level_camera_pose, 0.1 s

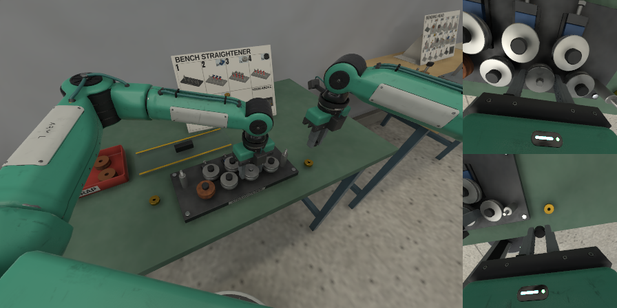R 255 390 425, 0 100 1, 90 0 43, 20. L 62 473 377, -1 100 0, 90 1 43, 53. Camera 524, 0 72 69, 100 0 0
R564598356500600501590500543020 L515618344499600500590501543053

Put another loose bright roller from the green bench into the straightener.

R564598356500600501590500543008 L516618345499600500590501543068
